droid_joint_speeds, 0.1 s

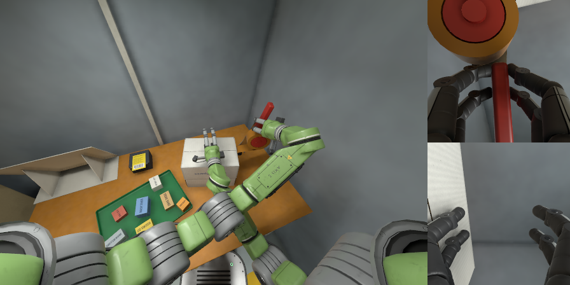R joints -32 -14 27 96 -37 -37 53, 610 24 286, 98 17 -5, 5 0 100, 90, tips 18 -53 147, 18 53 146, -18 53 147, -18 -52 147. L joints -57 35 29 61 -18 -111 -23, 588 -209 394, 85 17 -49, -3 96 27, 15, tips 19 16 147, 18 -15 144, -18 -14 144, -18 17 147. Torso joints 743. Base. Head 0 48. Camera 110 -2 808, 67 0 -74, 0 -100 0

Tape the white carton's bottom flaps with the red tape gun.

[0.01, 0.00, 0.00, -0.01, 0.01, 0.01, -0.01, 0.28, 0.000, 0.000, 0.000, 0.000, 0.000, 0.000, 0.000, 0.000, 0.000, 0.000, 0.000, 0.000, 0.18, -0.42, 0.32, 0.56, 0.38, 0.00, 0.11, 1.00, 0.000, 0.000, 0.000, 0.000, 0.000, 0.000, 0.000, 0.000, 0.000, 0.000, 0.008, 0.016, 0.000, 0.000, 0.000, 0.00, 0.00, 0.00]
